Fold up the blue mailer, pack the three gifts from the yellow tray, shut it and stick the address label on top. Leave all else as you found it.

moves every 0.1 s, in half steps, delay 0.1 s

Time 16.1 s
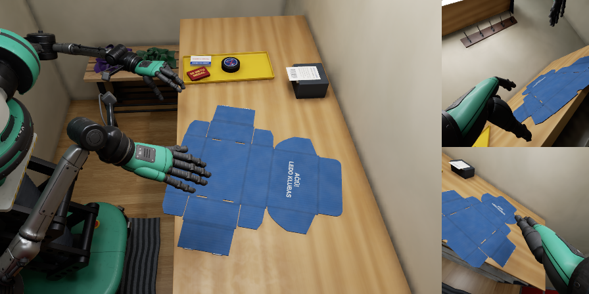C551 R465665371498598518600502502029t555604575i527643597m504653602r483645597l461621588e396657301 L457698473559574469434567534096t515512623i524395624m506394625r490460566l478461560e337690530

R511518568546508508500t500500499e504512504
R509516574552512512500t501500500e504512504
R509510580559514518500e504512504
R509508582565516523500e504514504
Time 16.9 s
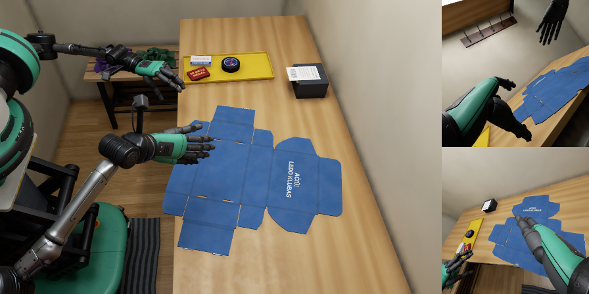C551 R468665409485540590592540497029t557604574i527643597m504653602r483645597l461621588e398663304 L457698473559574469434567534096t515512623i524395624m506394625r490460566l478461560e337691530

R485452585600514562500t497501500e507538514
R493448566601514572500e507544518
R510448542603516580500e505546518
R527458517605520586500t501499500e501548518
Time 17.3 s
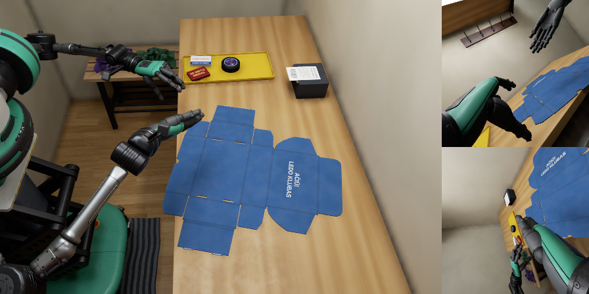C551 R467652423496463593563571531028t554605574i527643597m504653602r483645597l460621588e400672307 L457698473559574469434567534096t515512623i524395624m506394625r490460566l478461560e337691531

R544478494604522592500t502499500e499552520
R557500474604522598500
R566534459602524600500
R568560451602526602500
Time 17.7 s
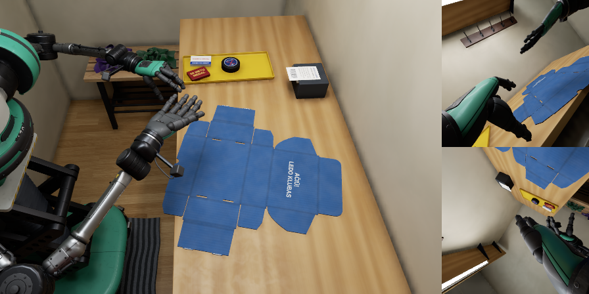C551 R481650417553426541522559578029t556604574i527643597m504653602r483645597l460621588e400682312 L457698473559574469434567534096t515512623i524395624m506394625r490460566l478461560e337691531

R568564461604526602500e506544540
R563564482606526602500e522532557
R548578504602526602500e527526565
R525602521594526602500e525524567 L500500502
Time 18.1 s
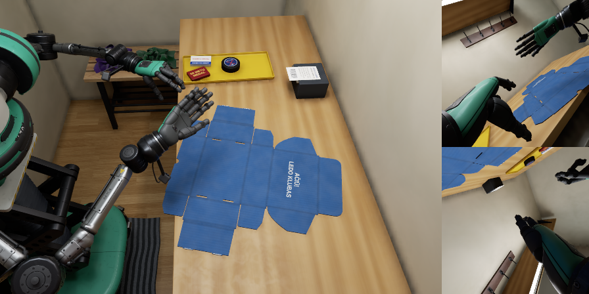C551 R496667410596478485516500599029t556604574i527643597m504653602r483645597l460621588e403691322 L457698473559574469434567534096t515512623i524395624m506394625r490460566l478461560e337691530

R507604530584524593500e522514561
R499592532577524579500e522502551
R493578532571526569500e520494543
R485572531564528563500e518494539
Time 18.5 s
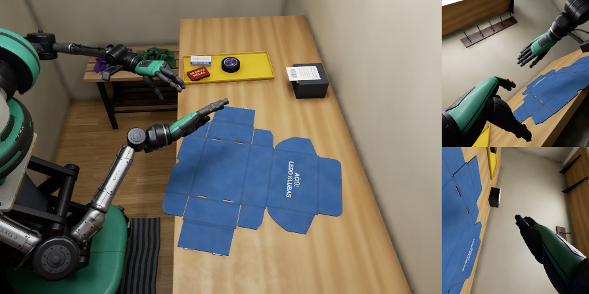C551 R496691416584549476545464582029t556604574i527643597m504653602r483645597l460621588e407692333 L457698473559574469434567534096t515512623i524395624m506394625r490460566l478461560e337691531

R481562533558530556500e517492537
R477556533552532552500e515492535
R473548531546532548500e513492533
R471542527538532542500e511492528
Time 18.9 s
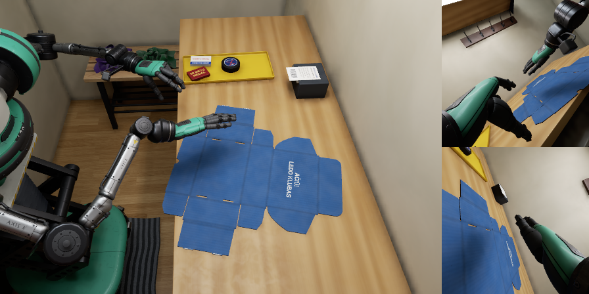C551 R490705423552584486576461552029t556604574i527643597m504653602r483645597l460621588e410691341 L457698473559574469434567534096t515512623i524395624m506394625r490460566l478461560e337691531

R473536523533530535500e509492526
R475528521527528531500e507494524
R475522519523524527500e507494520
R477520515517522523500e505494518
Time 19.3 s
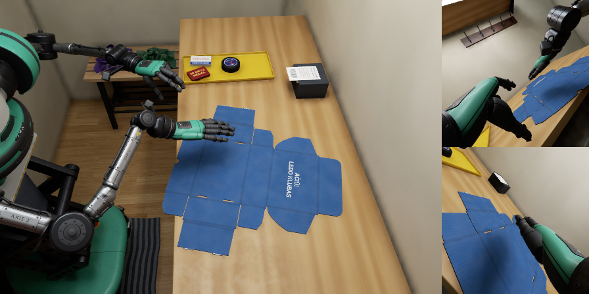C551 R483712429528596497593474527029t556604574i527643597m504653602r483645597l460621587e412689346 L457698473559574469434567534096t515512623i524395624m506394625r490460566l478461560e337691531

R484514511513518519500e503496514
R488510510510514512500e504496512
R492506506506508508500e502498506
R496502504504504504500e502498504
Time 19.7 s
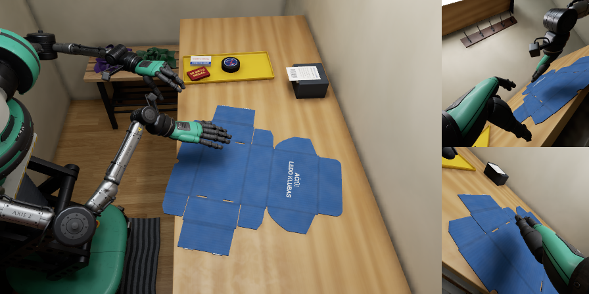C551 R480715431518598502597482515029t556604574i527643596m504653602r483645597l460621587e412689349 L457698473559574469434567534096t515512623i524395624m506394625r490460566l478461560e337690531

R498500500
hold
hold
Rl500500499
R500512506
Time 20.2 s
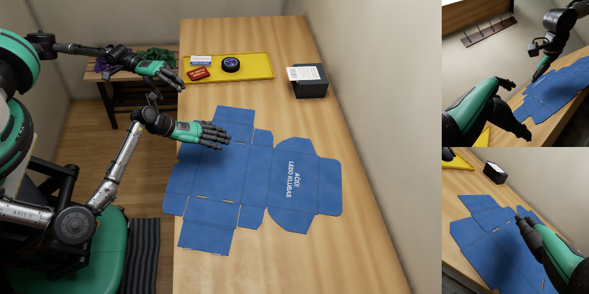C551 R480715431517598503597483514029t556604574i527643596m504653602r483645597l460621587e412688349 L457698473559574469434567534096t515512623i524395624m506394625r490460566l478461560e337691531

R503542524
R505566536l500500499
R505568534498500500500
R505558524
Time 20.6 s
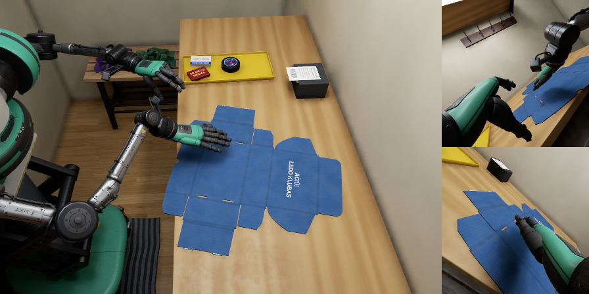C551 R480726437517599502598483514029t556604574i527643596m504653602r483645597l461619590e411692355 L457698473559574469434567534096t515512623i524395624m506394625r490460566l478461560e337691531

R501548514l499504495
R500538504
R500534500
R494528498500496500500
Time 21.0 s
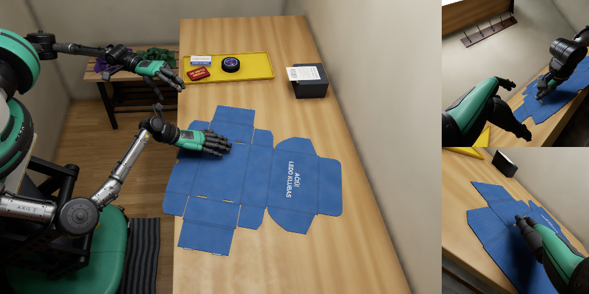C551 R481735439517598502597483514030t556604574i527643596m504655601r483645597l461620589e409695357 L457698473559574469434567534096t515512623i524395624m506394625r490460566l478461560e337691531

R476518491500490500500m500499501e495508470
R461512484500486502500i500500501e494508454
R453508480500484504500
R453506480500482504500m501495506r500497503
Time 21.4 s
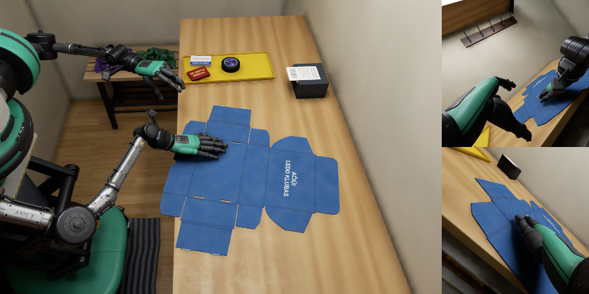C551 R475737436519598504595481523033t556604574i527646594m504657597r482647595l461620589e408697349 L457698473559574469434567534096t515512623i524395624m506394625r490460566l478461560e337691531

R453506482500482504500i500497503r500497504
R453506482498482506500i500498503m501494507r500496504
R453506482498482506500i500497503m501493508
R461508484498486506500i500496504r500496504
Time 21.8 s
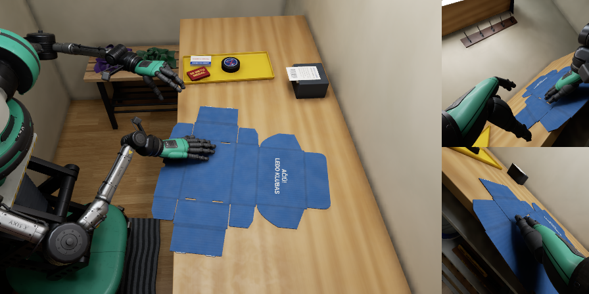C551 R465737433519598506592480535032t556604574i527645595m504656598r482646596l461620589e405698340 L457698473559574469434567534096t515512623i524395624m506394625r490460566l478461560e337691531

R474508491500492506500m502493508
Ri501497504m502493508r500496504
Ri501497504m502492509r500496505
hold
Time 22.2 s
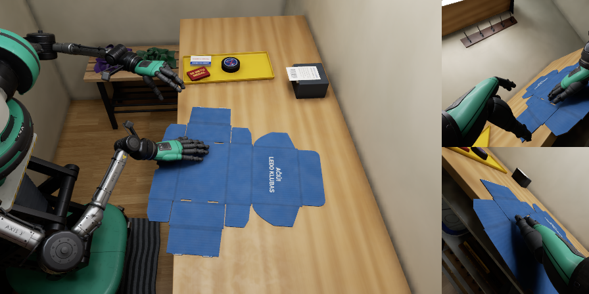C551 R463736432518598508590480538031t556604574i527644596m504655599r482645597l461620588e404698337 L457698473559574469434567534096t515512623i524395624m506394625r490460566l478461560e337691531

R496510492496496506500m502491510
R499508476496490506500
R499506462498486506500i500497503m502491510e496482458
R502506452498484506500
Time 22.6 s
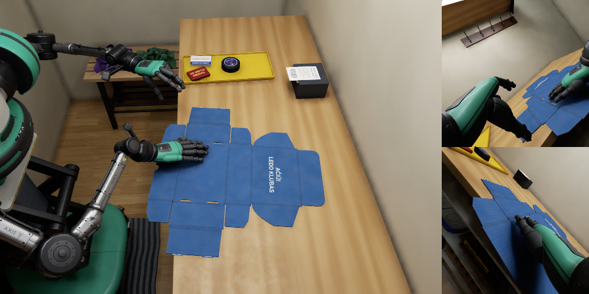C551 R463736428518598508588480544030t556604574i528643598m506654601r483644599l461620588e403697332 L457698473559574469434567534096t515512623i524395624m506394625r490460566l478461560e337691531

R504492454498488506500r499498502
R508460462498494508500i498499501m498492509r499499501
R521434469498500508500i499501500m497493507r499501499
R547434470498504508500i500502498m498500499r500502497
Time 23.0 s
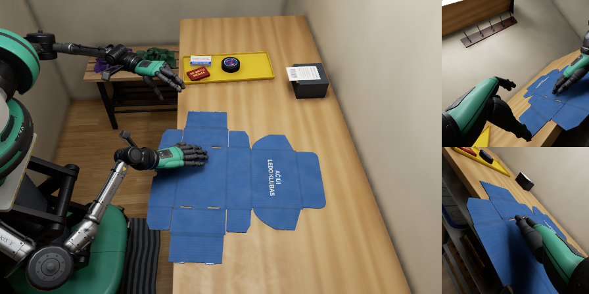C551 R465729420515598508586483549025t556604574i527642599m505646610r482642600l460621588e403691325 L457698473559574469434567534096t515512623i524395624m506394625r490460566l478461560e337690531

R567450467496508508500i500502498m499505495r500502497
R577460465496508508500i500502497m499507492r500502498
R583462463496508508500i500503497e527462517
R585462463496508508500
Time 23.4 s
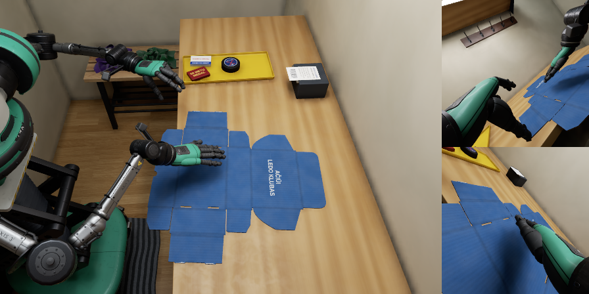C551 R481719413510599505589489544028t556604574i526642599m504652603r482645597l460621588e409684327 L457698473559574469434567534096t515512623i524395624m506394625r490460566l478461560e337691531

R584464463496508508500
R582464463496508508500i500501498m500501500
R569470467498508506500i500500499
R537482481i500499500
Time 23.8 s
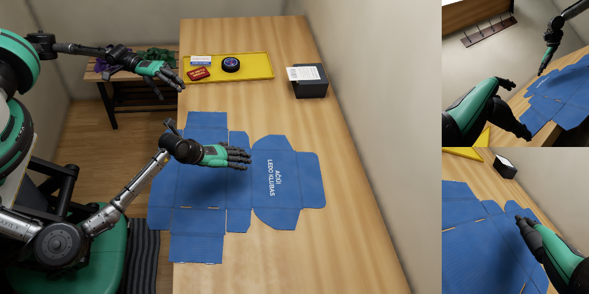C551 R498712405503600502592496540030t556604574i527644596m504654602r482645597l460621588e414677335 L457698473559574469434567534096t515512623i524395624m506394625r490460566l478461560e337691531

R510496494l500502497
hold
Rm500500499
Rt501499500i500500501
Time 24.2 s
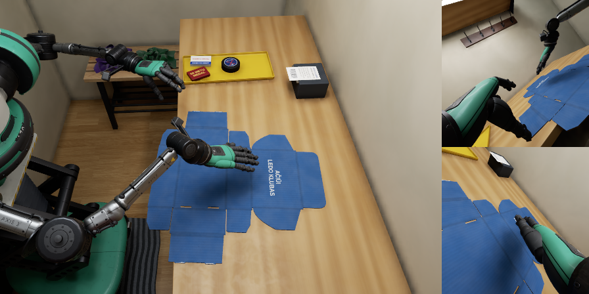C551 R499712404504600501592496539029t556604574i527643597m504653602r482645597l461621588e414677335 L457698473559574469434567534096t515512623i524395624m506394625r490460566l478461560e337691531

Rt515486509i499493509m501496504r500496504l500499500
Rt522459527i499483517m501483514r502464521l501487509
Rt507429543i498473522m502468521r505416512l508447514
Rt467410544i498474518m502464519r507402472l516423488
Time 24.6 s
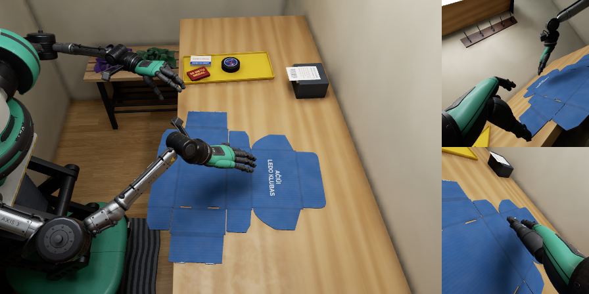C551 R499712404504600501592496539048t577570597i525628612m505637615r484608618l463603600e414677335 L457698473559574469434567534096t515512623i524395624m506394625r490460566l478461560e337691531

Rt445420527i498480511m501469510r506432451l515435463
Rt452450509i499487506r503475458l513471460
Rt475474498l507496479
Rt487490497r500499494l502500492
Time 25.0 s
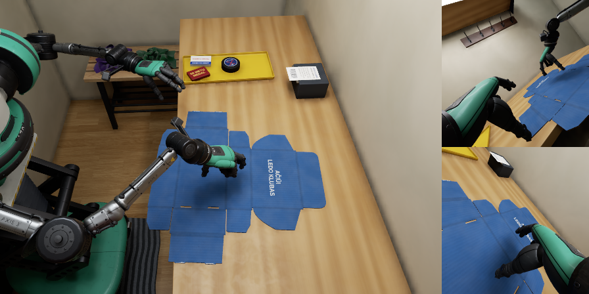C551 R499712404504600501592496539096t522492625i524607624m506607625r490540570l478539564e414677335 L457698473559574469434567534096t515512623i524395624m506394625r490460566l478461560e337691531

Rr500500496l501500496 L500500498
R494524500l500500497 L495512472
R486560499500502500500 L489528436500502498500
R486570497t499500500 L485536411498504496500
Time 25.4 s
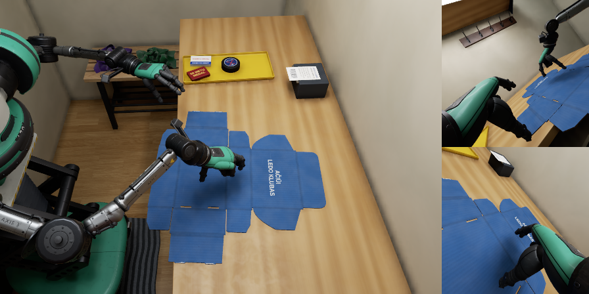C551 R498718405504600501592496539096t516488623i524606624m506607625r490540566l479539560e413680334 L456701467560574469435567535096t515512623i524395624m506394625r490460566l478461560e338697527

R494552498 L484538405
R498534500e498506500 L484538405498504498500
R498530500 L484536405498504498500
R498526498 L484540409498504496500
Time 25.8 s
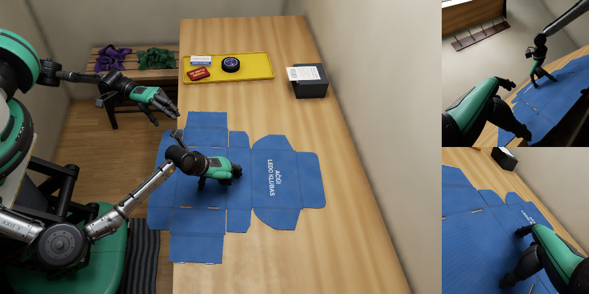C551 R497725405504600502592496538096t514486622i524606624m506607625r490540566l478539560e412682334 L453708447560572466437569535096t515512623i524395624m506394625r490460566l478461560e338713512

L487544413498504496500
Rt502502501 L503550436
L519554463
Rt503503501 L539540484
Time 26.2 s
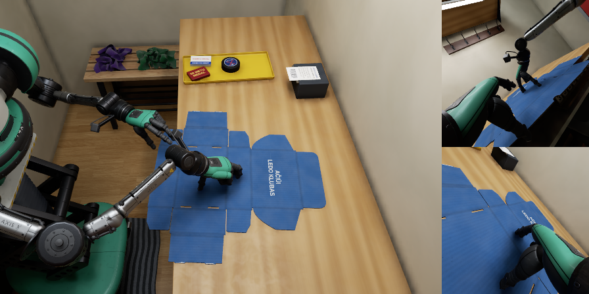C551 R497725405503600502592496538096t514486622i524606624m506607625r490540566l478539560e412682335 L452719433561571465439571536096t515512623i524395624m506394625r490460566l478461560e338721500

Rm501499501 L554514492
L546480496
R498524496500500500500t504503501 L526456499t499495502
Rt505502501m501498501 L518442499t499490504
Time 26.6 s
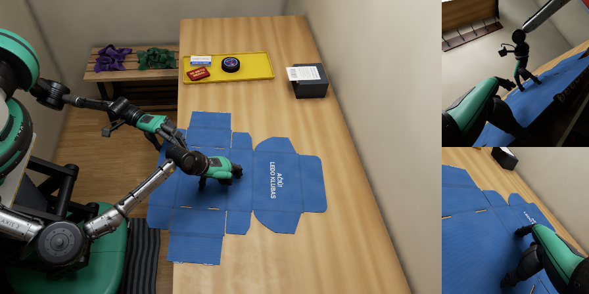C551 R497725405503600501592497538096t513488623i524606624m506608625r490540566l478539560e413681335 L460717432561571465438570536096t516521620i524395624m506394625r490460566l478461560e347722498

Rt506502501m501497501 L524440499t499488504
L534444497t499486505
Rt506501500m501496500 L544452498t499484505
Rt507501500 L552466496t499484505
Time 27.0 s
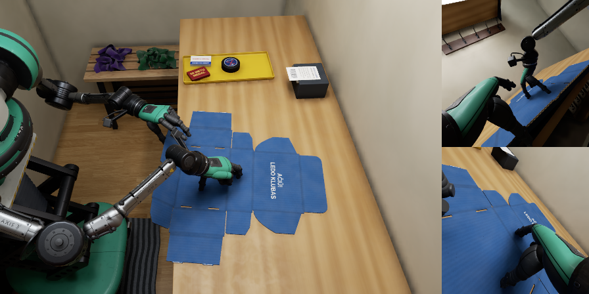C551 R497725404503600501592497538096t513488623i524606624m507608625r490540566l478539560e413681335 L465706432561571465439570536096t515515622i524395624m506394625r490460566l478461560e356721498

L560476496t500487504
Rm500496501 L562488496
Rt507501500m499495501 L562500498
Rt508503500 L558514498
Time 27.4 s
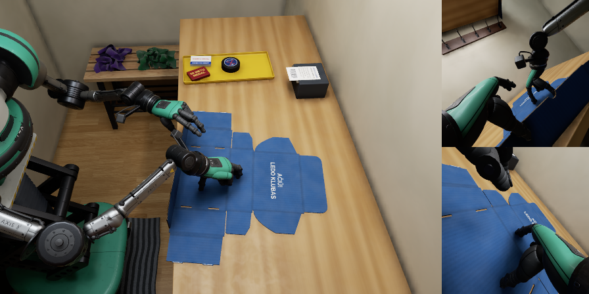C551 R497725404503600501592497539096t514488622i524606624m507608625r490540566l478539560e413681335 L477703431561571465438570536096t515510624i524395624m506394625r490460566l478461560e367719496

Rt509503500 L552522498t499493502
Rt509503501m499494502 L536520499t499495501
Rt510503501 L518510501
Rt506503501 L496492502t499496501
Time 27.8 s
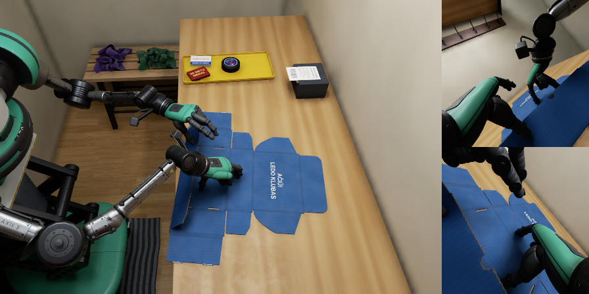C551 R497725404504600501592496539096t514488622i524606624m507607625r490540566l478539560e412682334 L484706430561571465438570536096t516509624i524395624m506394625r490460566l478461560e372717494

Rt507503501 L474476505t499497501e484506503
Rt502504500 L461462515e477504513
R496524500t504503501 L459456524t499499500e477498523
Rt503503501m499494501 L460450540e479488537
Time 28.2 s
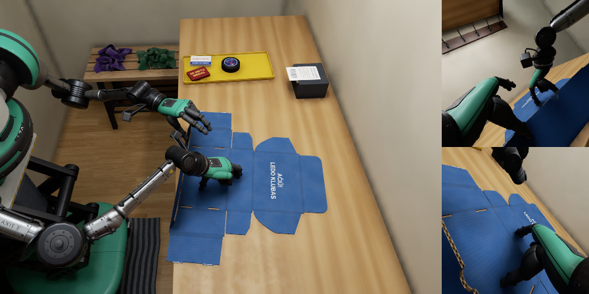C551 R497725404504600501592496539096t513488622i524606624m506607625r490540566l478539560e412682334 L477699433561571465439571536096t516508624i524395624m506394625r490460566l478461560e368718497

Rt501504501 L462446553t498501499e478480549
Rt505503501 L472460543t499502499e484482539
Rt506503501 L489484520t500504499e493492518
Lt501504499e500498504
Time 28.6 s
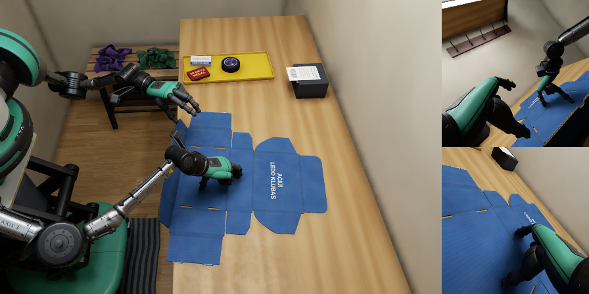C551 R497725405504600501592496539096t512488622i524606624m506607625r490540566l478539560e412682334 L471691441561571465439571536096t514509623i524395624m506394625r490460566l478461560e364715504

Rt505503501
Rt506503501
Rt502504501m500494502
hold
L504502500
